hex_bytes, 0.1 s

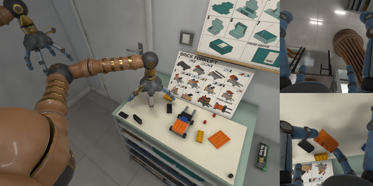R 12 649 568, 0 100 1, 4 -1 100, 60, tips 0 -40 170, 134 0 167, 0 39 170, -131 0 168. L -549 413 689, 0 100 0, 96 0 29, 195, tips 0 110 179, 110 0 179, 0 -110 179, -110 0 179. Base. Camera 748, -6 71 70, 100 9 0

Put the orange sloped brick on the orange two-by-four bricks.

74E6E07F87F8809687C54800800800800800800800800800800800800800800800800800800000800800800800800800800800800800800800800800800
